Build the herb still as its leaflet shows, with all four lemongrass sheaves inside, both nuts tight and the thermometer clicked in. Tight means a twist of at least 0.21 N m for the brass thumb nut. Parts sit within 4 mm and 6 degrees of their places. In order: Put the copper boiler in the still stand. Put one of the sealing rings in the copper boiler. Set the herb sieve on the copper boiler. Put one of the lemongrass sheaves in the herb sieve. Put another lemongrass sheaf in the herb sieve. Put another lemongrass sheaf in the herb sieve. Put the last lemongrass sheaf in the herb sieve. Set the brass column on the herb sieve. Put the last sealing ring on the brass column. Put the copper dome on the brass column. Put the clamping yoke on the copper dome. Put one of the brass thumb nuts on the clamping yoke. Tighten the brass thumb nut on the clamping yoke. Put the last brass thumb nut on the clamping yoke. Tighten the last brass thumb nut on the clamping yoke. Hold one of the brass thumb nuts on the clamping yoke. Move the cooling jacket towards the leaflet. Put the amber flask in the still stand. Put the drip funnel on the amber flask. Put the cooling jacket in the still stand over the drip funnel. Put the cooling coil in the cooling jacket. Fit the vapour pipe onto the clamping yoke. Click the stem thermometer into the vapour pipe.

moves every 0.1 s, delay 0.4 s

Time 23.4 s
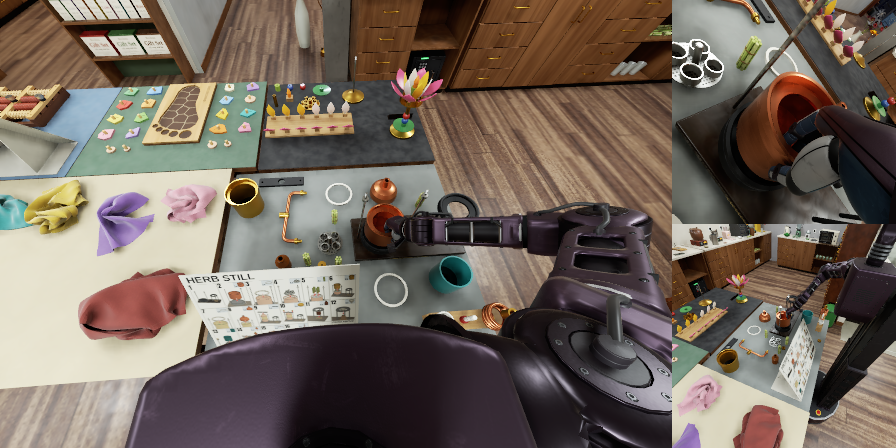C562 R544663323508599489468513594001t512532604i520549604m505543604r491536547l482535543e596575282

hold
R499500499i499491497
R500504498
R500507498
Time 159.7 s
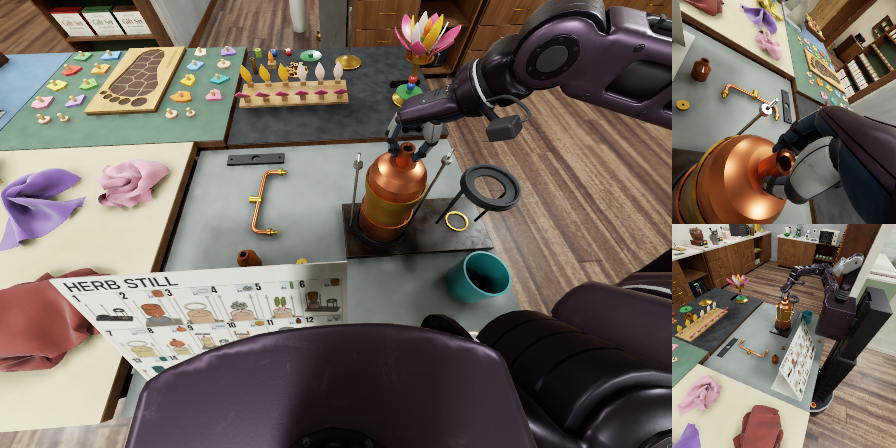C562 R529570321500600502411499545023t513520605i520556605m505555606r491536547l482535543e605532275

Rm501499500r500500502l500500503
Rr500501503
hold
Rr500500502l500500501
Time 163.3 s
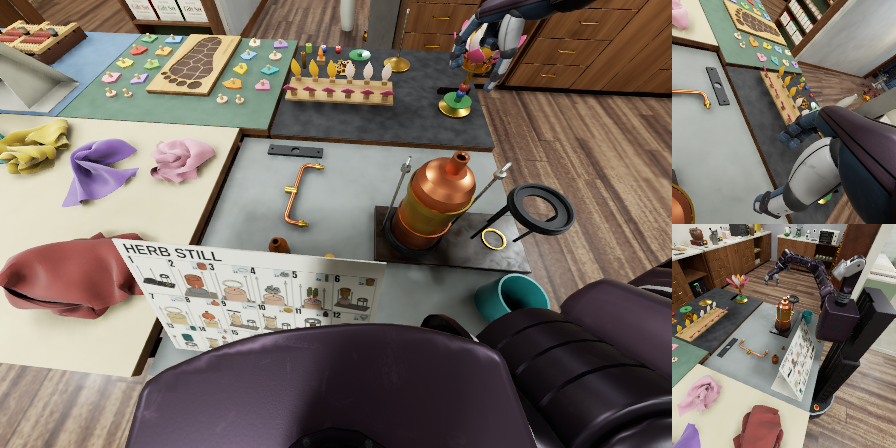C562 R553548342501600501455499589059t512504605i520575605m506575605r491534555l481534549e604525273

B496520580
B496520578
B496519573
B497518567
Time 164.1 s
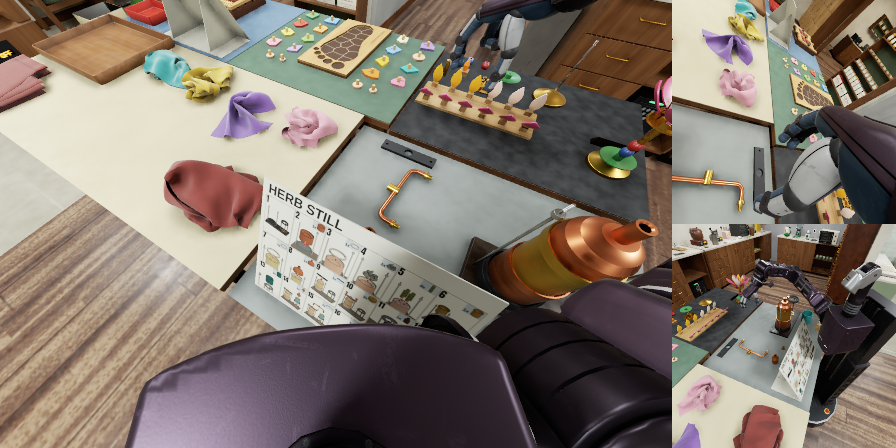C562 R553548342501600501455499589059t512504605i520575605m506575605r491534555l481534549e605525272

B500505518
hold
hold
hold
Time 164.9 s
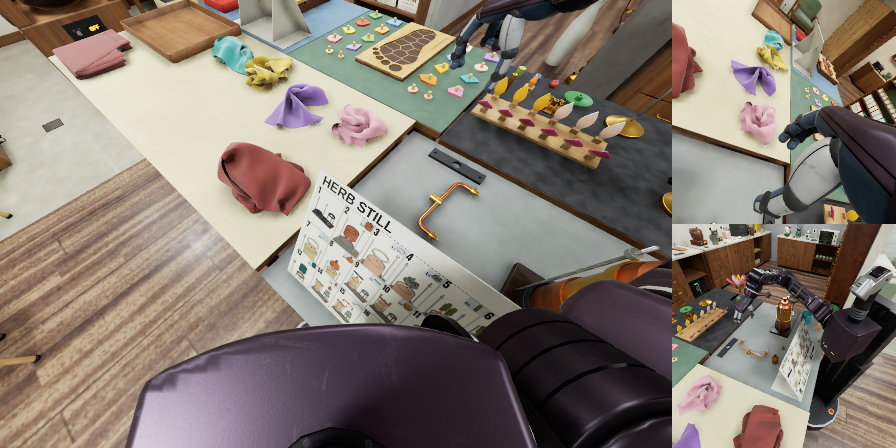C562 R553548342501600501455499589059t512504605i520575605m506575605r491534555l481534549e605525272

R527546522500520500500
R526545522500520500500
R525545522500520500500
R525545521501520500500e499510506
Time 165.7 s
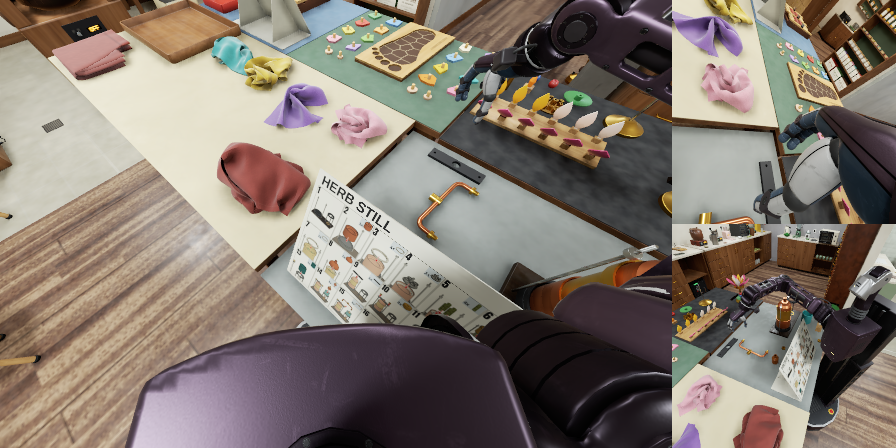C562 R567572354500600500490500599059t512504605i520575605m506575605r491534555l481534549e606532273

R526545522501521499500
R526545522501520500500
R526545522501520500500e481515527
R527545522501520499500
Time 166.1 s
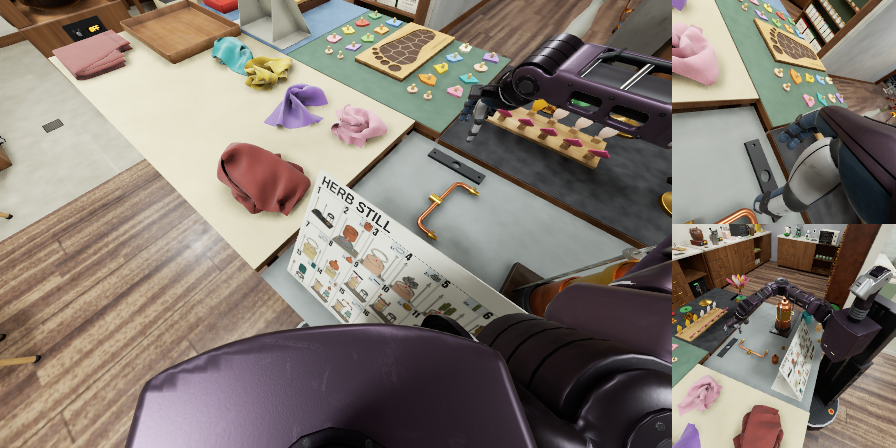C562 R579591363500600500518500598059t512504605i520575605m506575605r491534555l481534549e604536278

R526543522501520499500
R524542520501519500500
R518538515501515500500
R512532510501510499500
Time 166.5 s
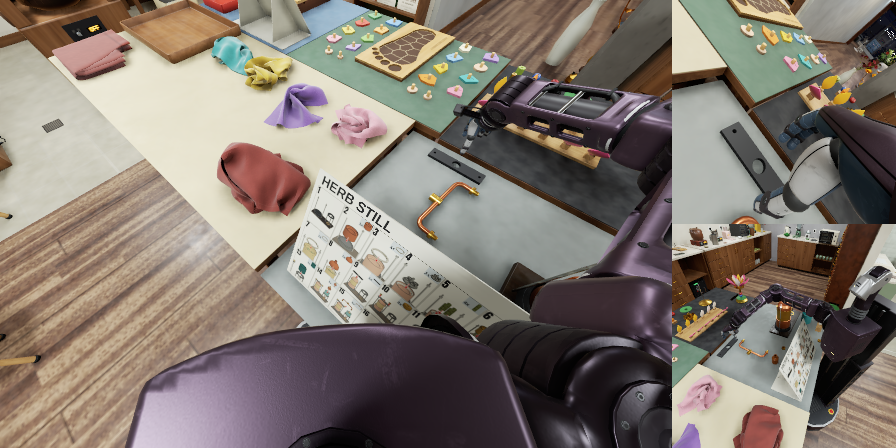C562 R590610372500600499546501589059t512504605i520575605m506575605r491534555l481534549e598542288

R506519505501506499500
hold
hold
hold
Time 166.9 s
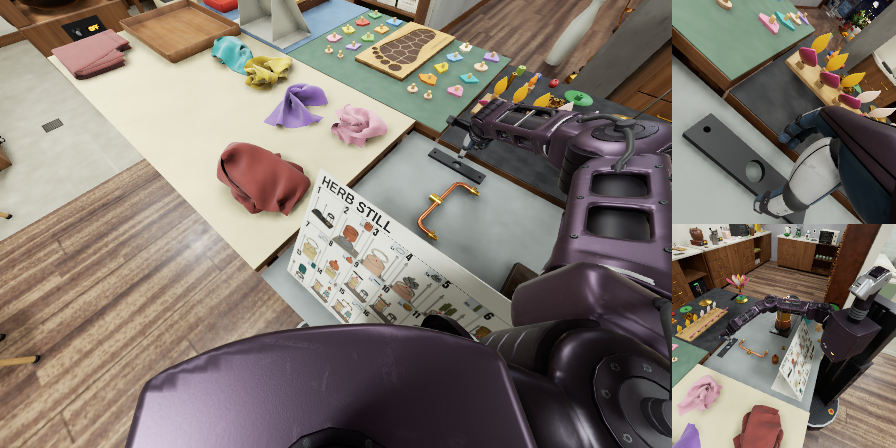C562 R599627379499600499565501576059t512504605i520575605m506575605r491534555l481534549e587553299

hold
hold
R499498499
hold
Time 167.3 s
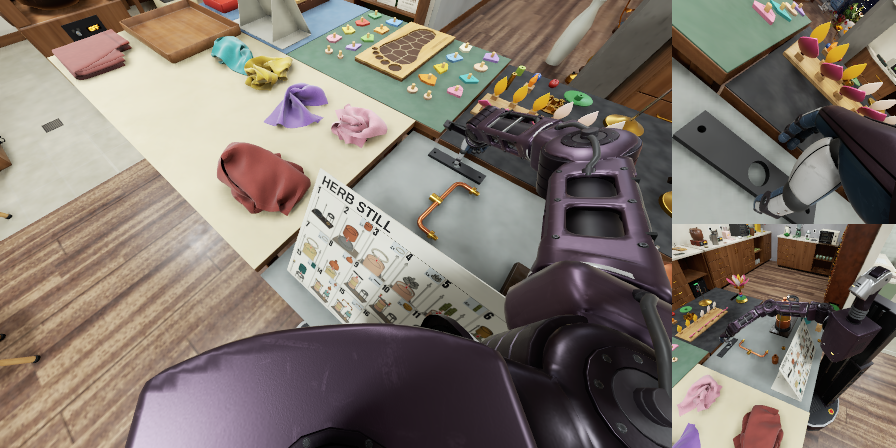C562 R600631381500600500568500574059t512504605i520575605m506575605r491534555l481534549e583558301

R500498499
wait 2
R499509500
R499519500499499500500
R498521500
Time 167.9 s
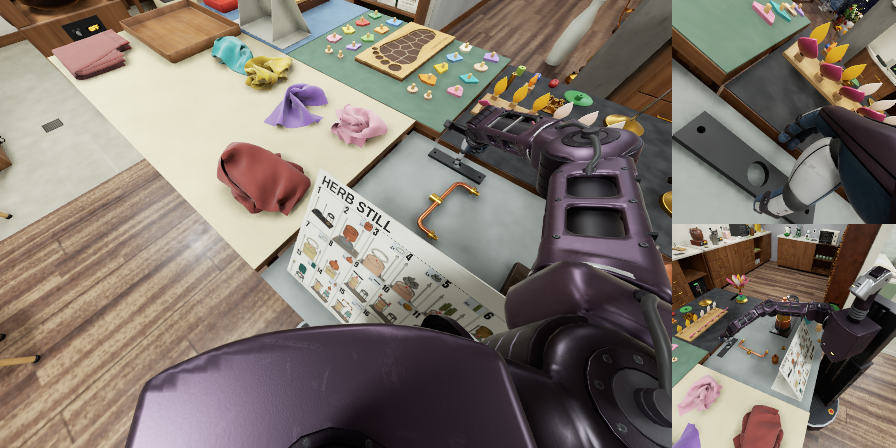C562 R600630381500600500568500574059t512504605i520575605m506575605r491534555l481534549e583558301

R498517500
R499512499
R500508498
R499503499
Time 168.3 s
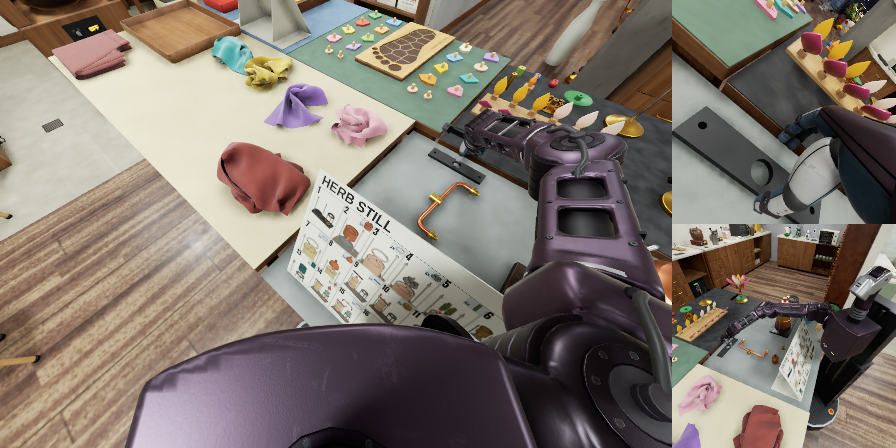C562 R600634381500600499567500574059t512504605i520575605m506575605r491534555l481534549e581561302

hold
hold
hold
Rt500503500i500495500m500495500l501499501
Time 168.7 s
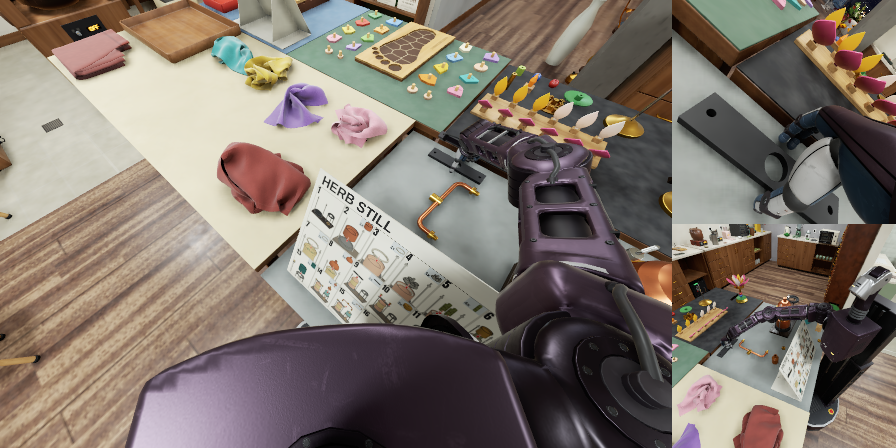C562 R600640381500600499567501574059t512504605i520575605m506575605r491534555l481534549e578566303

hold
Rt500503500i500495500m500495500
Rt500503500i500495500m500495500
Rt500503500i500495500m500495500
Rt500503500i500495500m500495500
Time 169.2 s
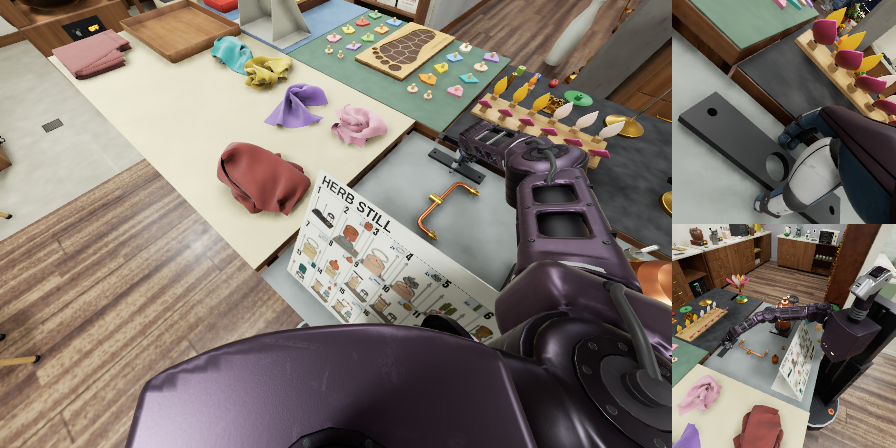C562 R600641381500600499567500574054t512506605i520571605m505572605r492534555l482533550e577566303

Rt500503500i500495500m500495500
Rt500504500i500495500m500495500
Rt500504500i500495500m500495500
Rt500504500i500495500m500501500
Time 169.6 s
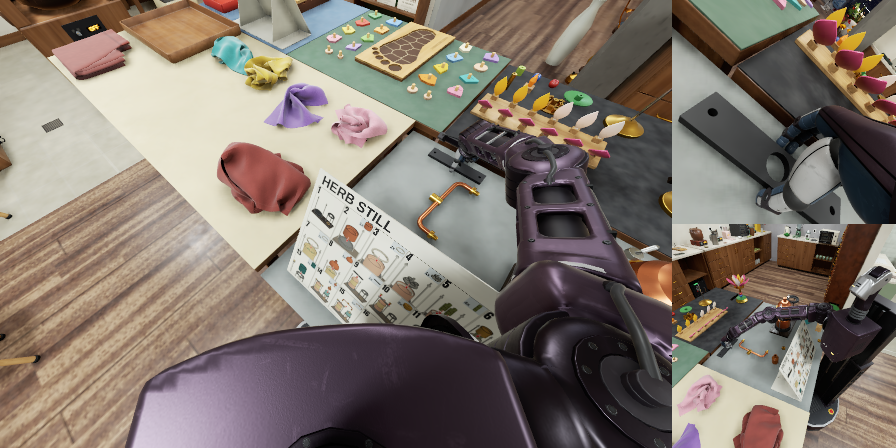C562 R600640381500600499567500574045t512509605i520566605m505567605r492534555l482533550e577566303

Ri500498499m500498499
Rt501513498i500494499m500494498r500500498l500500498
Rt502521496i499490498m499490497
Rt502523495i499489498m499490497r500500498l501500498
Rt502523495i499487498m499488497r500500498l501501498
Rr500500498
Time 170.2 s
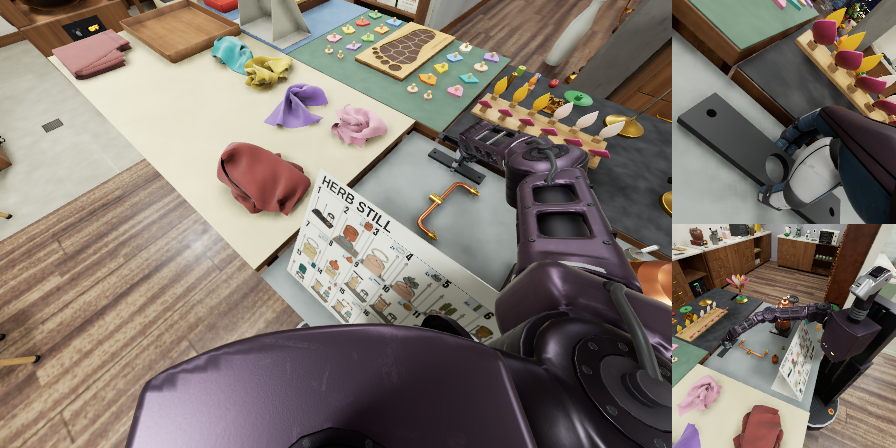C562 R600641381500600499567500574039t513512605i520563605m506563605r492534555l482533549e577566303

Rm500488497r500500498l500500498
Rt501523494i499487497r500500498l500500498
R499498499
R499494499r500500498l500500498
R499485499
R499474498e513478497
R499474498r500501498l500501499e511479498
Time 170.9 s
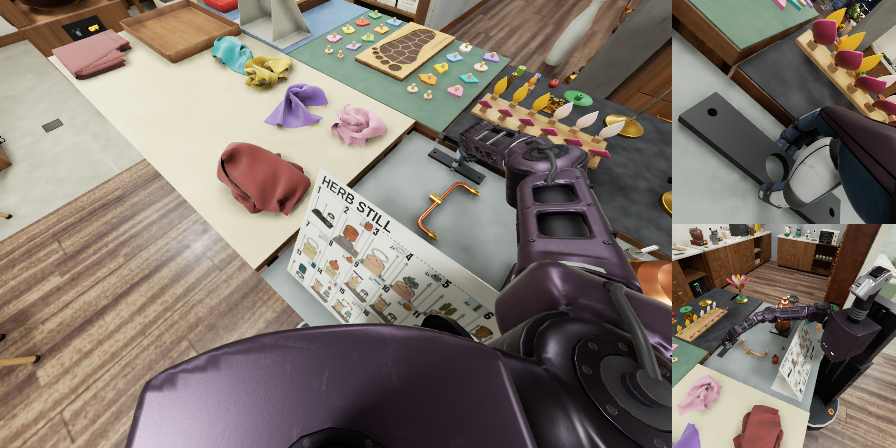C562 R600640381500600499567500574037t513513605i520562605m505562605r492534551l482534545e578566303

R499485498
R499495499
hold
hold
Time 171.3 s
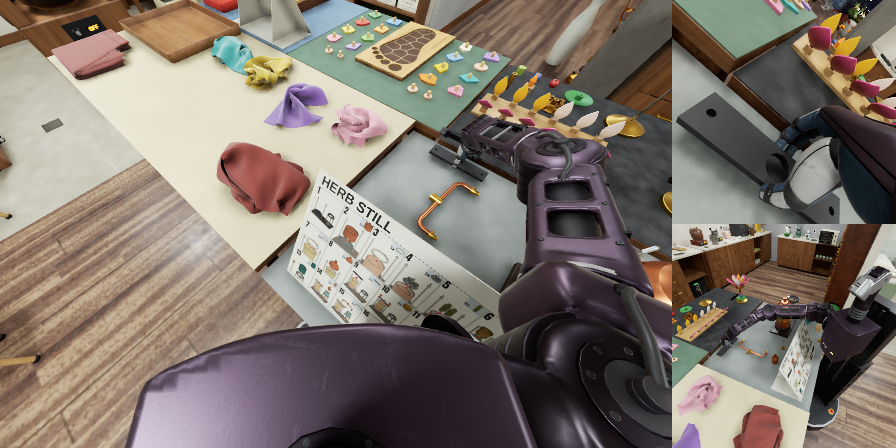C562 R600635381500600499567500574037t512513604i520562605m505562605r492534549l482533544e580562302

hold
hold
R499497498
hold
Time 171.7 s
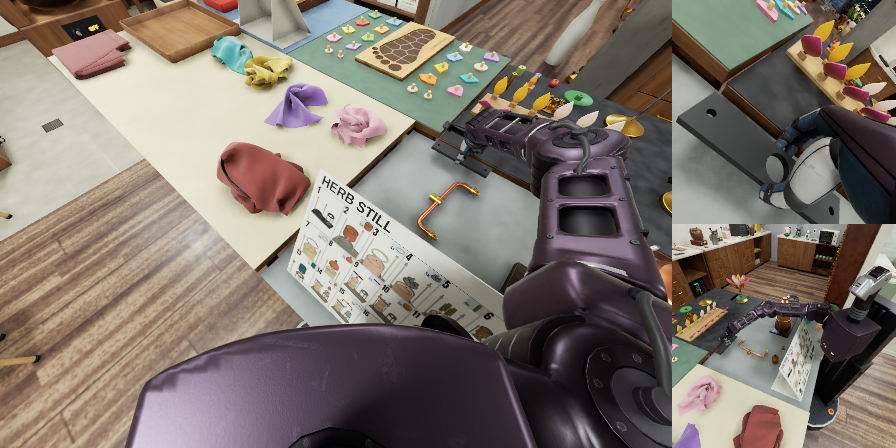C562 R600632381500600499567501574037t512513604i520562605m505562605r492535547l482535543e582559302

hold
hold
R488481495500497500500
R477464492500494500500
R472454490501492500500
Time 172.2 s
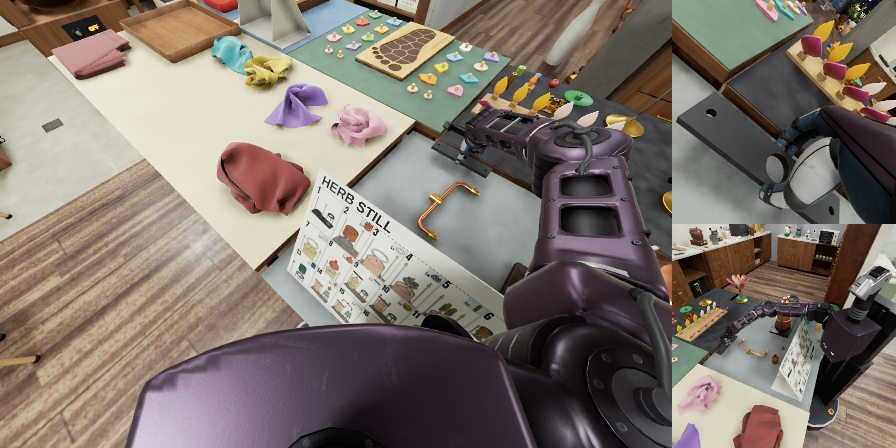C562 R600632381500600499567501574037t512513604i520562605m505562605r492535547l482535543e582558302

R472455490500491500500
R472455490500491500500e513473488
R472456490500491500500t503524495r500501499l500501500e509474491
R472456490499491500500
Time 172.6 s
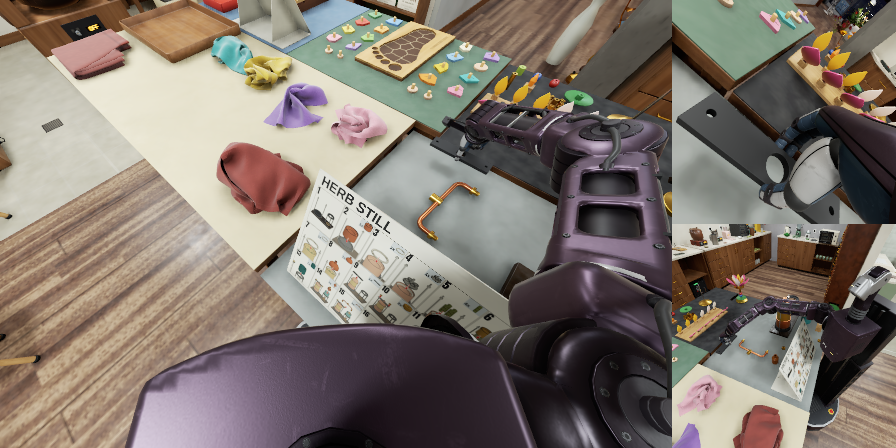C562 R594623379500600500563500578037t512513604i520562605m505562605r492535547l482535543e588550298

R471455490499491500500
R472455490500492500500
R472455490500492500500
R472455490499491500500
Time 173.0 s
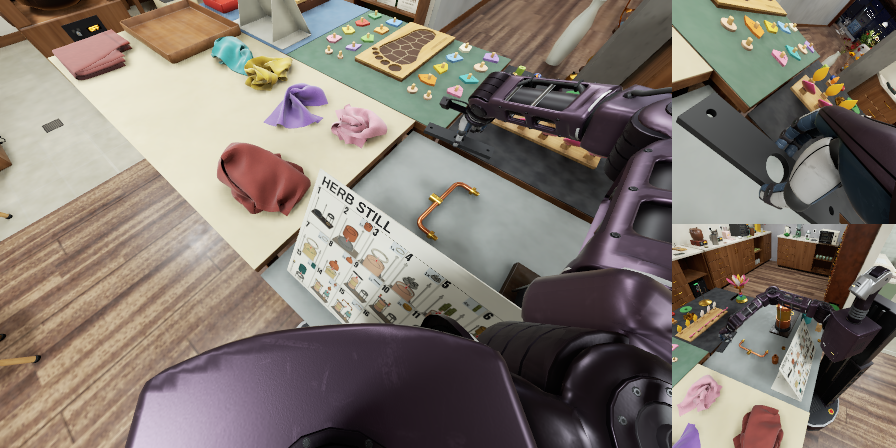C562 R583605375501600500553499585037t512513604i520562605m505562605r492535547l482535543e593539293

R474458491499491500500e498481496
R483473494e498486497
R493489497500498500500
hold
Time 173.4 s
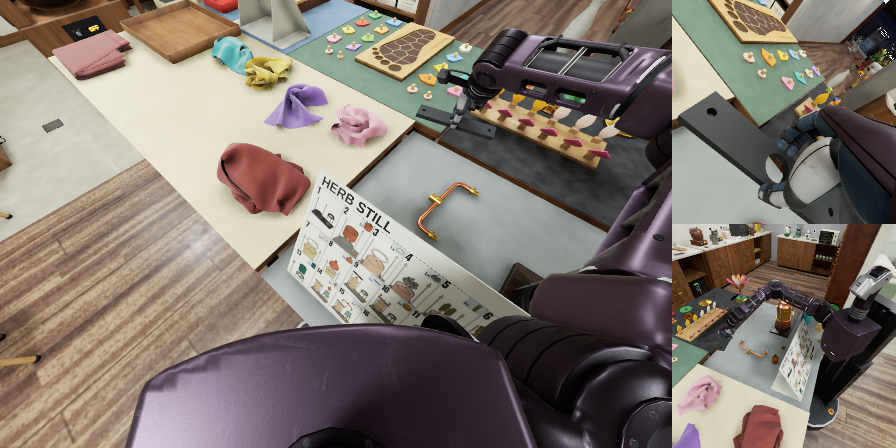C562 R573590372501600500543499590037t513513605i520562605m505562605r492536547l482535543e594534291

hold
hold
R498498498
B500500495
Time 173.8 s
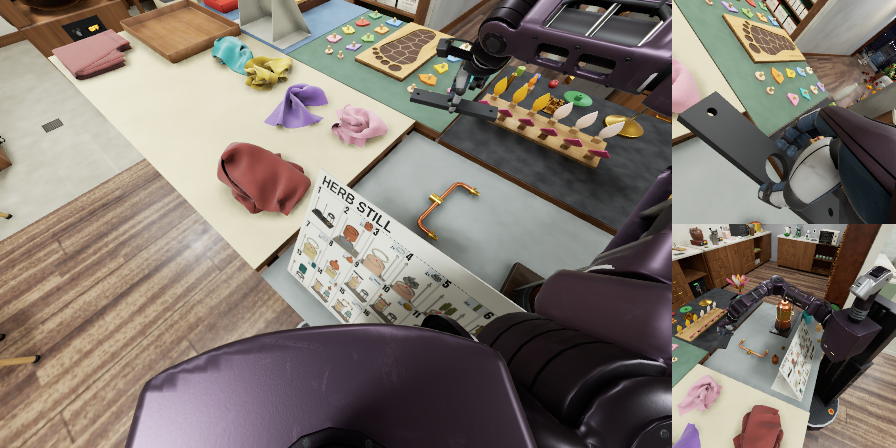C562 R567578370501600500536500593037t513513605i520562605m505562605r492536547l482535543e594528290

B499499487
B498498477
B497497468
B497497459
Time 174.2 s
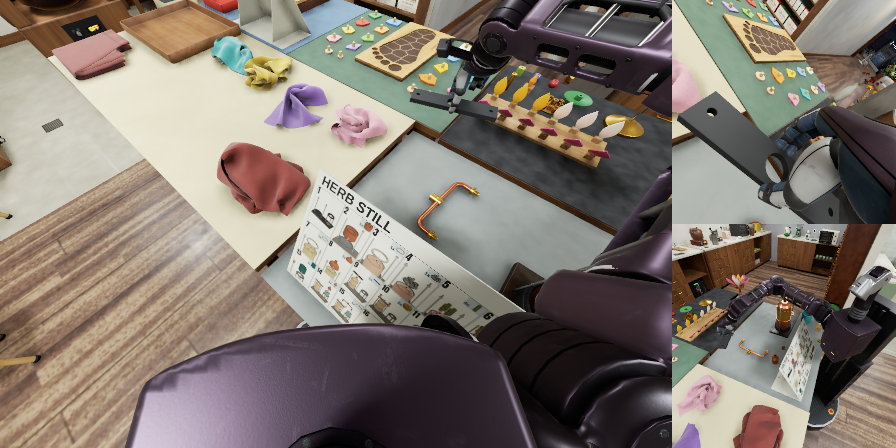C562 R566578370501600500536500593037t513513605i520562605m505562605r492536547l482535543e593528290

B497496450
B496495442
B495495436
B494494430
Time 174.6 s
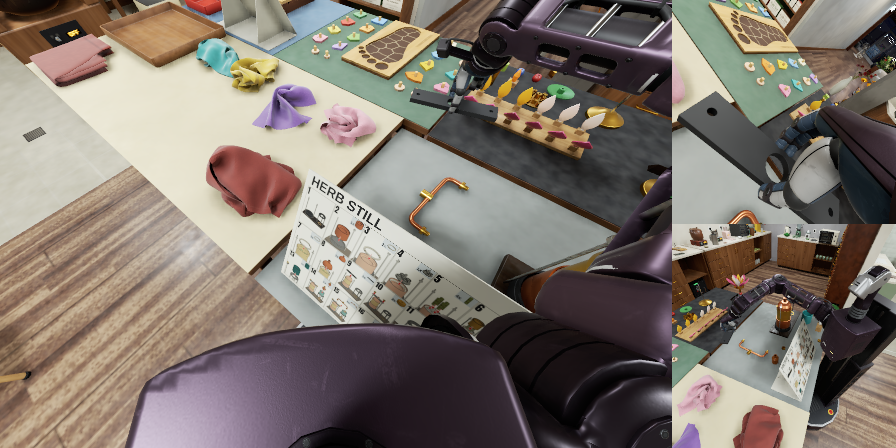C562 R566578370501600500536500593037t513513605i520562605m505562605r492536547l482535543e595528288

B494494424
B494494421
B494494418
B494493416
